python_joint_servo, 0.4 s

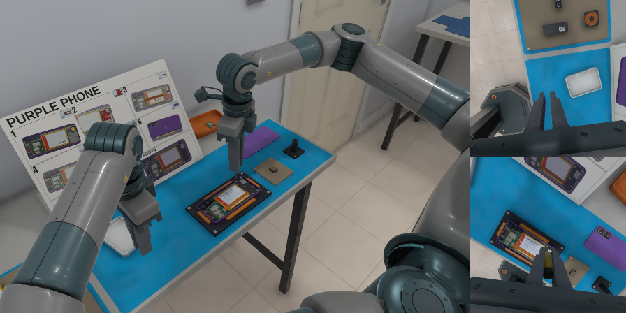R joints 99 9 -88 94 -81 93 -119, 560 58 930, 0 0 -100, 40 -92 0, 14. L joints 101 64 -87 116 -80 100 -39, 513 372 940, 0 0 -100, 100 -2 0, 13. Torso joints 580. Base. Camera 83 537 1545, 53 -53 -66, -70 -71 0
right.servo_j([1.735, 0.160, -1.528, 1.635, -1.413, 1.626, -2.072])
right.gripper.move(0.014)
left.servo_j([1.771, 1.124, -1.522, 2.017, -1.397, 1.737, -0.684])
left.gripper.move(0.013)
torso.move(0.580)
base.move(0.000, 0.000, 0.000)

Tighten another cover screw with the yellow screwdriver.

right.servo_j([1.702, 0.161, -1.514, 1.638, -1.441, 1.637, -2.453])
right.gripper.move(0.000)
left.servo_j([1.770, 1.123, -1.523, 2.015, -1.398, 1.737, -0.686])
